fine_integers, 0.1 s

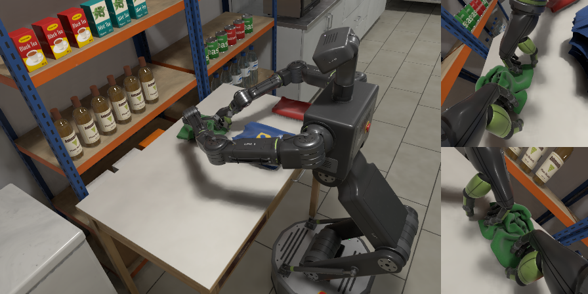R 591 -61 844, 5 0 -100, 99 9 5, 28, tips 15 25 125, 21 68 126, 4 68 125, -12 68 121, -27 70 109. L 620 65 848, -5 10 -99, -46 88 11, 26, tips 15 -26 124, 21 -67 125, 4 -67 125, -13 -68 122, -27 -70 109. Base. Camera -252 1024 1872, 48 -60 -64, -82 -56 -10
59090,-6089,84351,20895,22931,581,2823,1465,2494,12451,2121,6828,12562,426,6807,12516,-1224,6844,12125,-2729,7046,10947,61957,6499,84829,7473,-30265,-1700,2608,1485,-2617,12392,2084,-6716,12514,353,-6736,12526,-1279,-6764,12176,-2731,-6972,10946,0,0,0

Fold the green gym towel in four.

59092,-6083,84032,20862,22952,599,2873,1483,2495,12456,2117,6821,12563,429,6800,12520,-1293,6830,12183,-2729,6979,10943,61990,6599,84502,7473,-30259,-1707,2607,1481,-2630,12392,2081,-6723,12513,301,-6808,12522,-1276,-6757,12110,-2706,-6948,10947,1,-3,3
